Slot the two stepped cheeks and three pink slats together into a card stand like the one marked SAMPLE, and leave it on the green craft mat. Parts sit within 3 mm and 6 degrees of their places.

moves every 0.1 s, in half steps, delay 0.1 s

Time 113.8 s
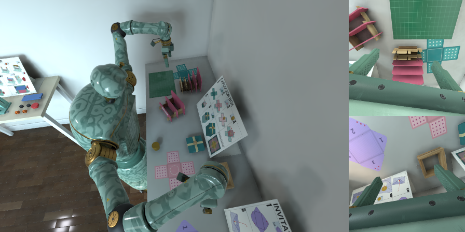C555 R518666272500600500503500600110e455638249 L477677483503600494517506598110e403625495

L496572539491538495500e494582538
L506582525493546496500e511592537
L517590512495556496500e525594533
L526590498497562497500e537592527
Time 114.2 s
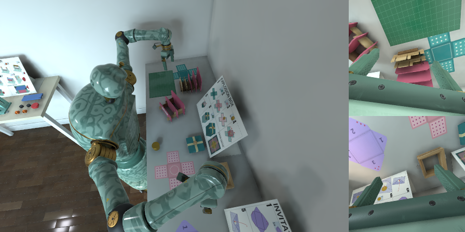C555 R518666272500600500503500600110e455638248 L478693488503599486548510587110e404644502

L537582483501566496500e550584521
L545570473506568496500e561572514
L551558468508568494500e569558508
L551544468510564495500e567542501
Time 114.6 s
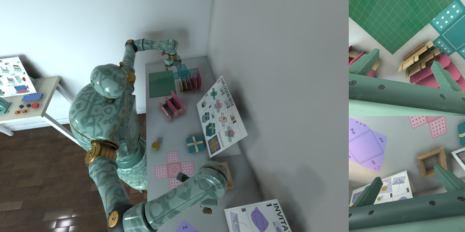C555 R518666272500600500503500600110e455638248 L487709483500599488584507554110e416659505

L547532471512558496500
L540522475514550496500
Re499500502 L534512480513542498500e544508494
L524506485511530497500e534500494
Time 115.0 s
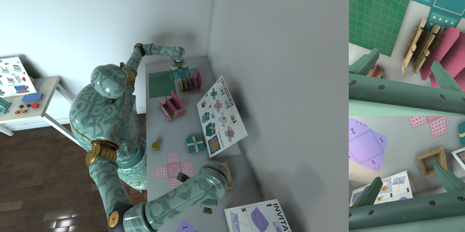C555 R519666272500600500503500600110e455638248 L496714478499600497598502520110e428664504

L515500492507518498500e520496498
hold
hold
L498500499
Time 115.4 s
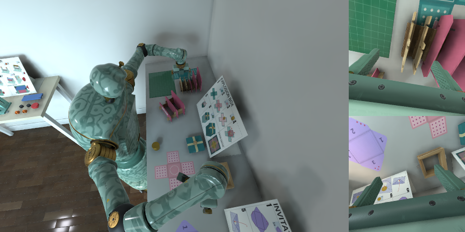C555 R519666272500600500503500600110e455638248 L498714477500600500599500512110e431663504

hold
hold
hold
L498506499500500500460
L498514499500500500460
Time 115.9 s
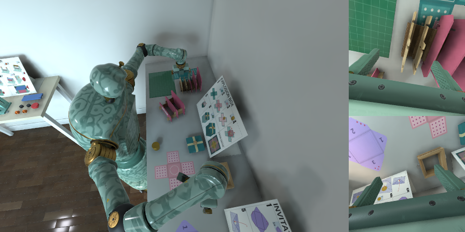C555 R518666272500600500503500600110e455638248 L498715477500600500599500512108e431663504

L497522501500500500460
L499524502501500498460
L500524500499500497460
L498526499498500499484
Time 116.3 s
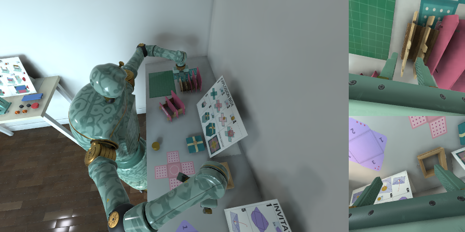C555 R518666272500600500503500600110e455638248 L498720477500600500599500512028e430664504

L498538499
L498550499
L500548500
L499536502
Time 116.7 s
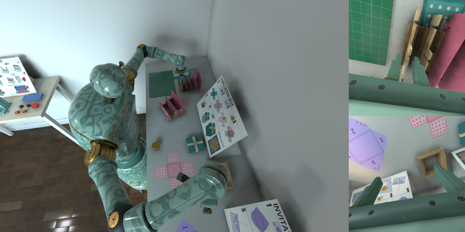C555 R519666272500600500503500600110e455638248 L498729477500600499599500512022e431666504

L499520502
hold
hold
L498498499500500500478
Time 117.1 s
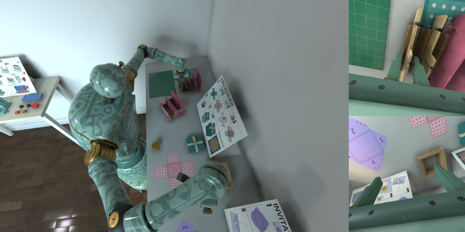C555 R518666272500600500503500600110e455638248 L498732477500600499599500512022e431666504

hold
hold
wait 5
L499498497
hold
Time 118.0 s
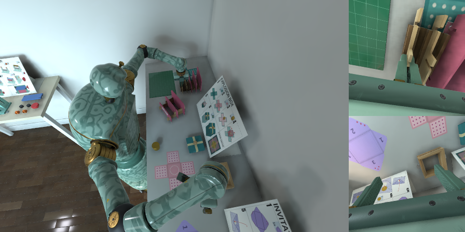C555 R518666272500600500503500600110e455638248 L498731477500600499599500512003e431666504

hold
hold
L499482502
L499464502
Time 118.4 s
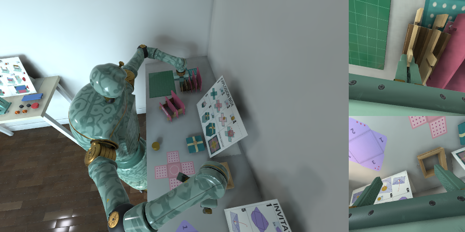C555 R519666272500600500503500600110e455638248 L498730477500600499599500512003e431666504

L497438501
L496422501
L489434509500492500500
L480462516500480500500
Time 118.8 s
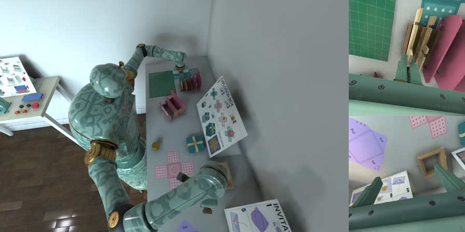C555 R518666272500600500503500600110e455638248 L497717478501600499599500514003e429663504

L470486528500462500500
L461502535500446500500
L455512542500438500500e448498506
L451514545499438502500e444500504
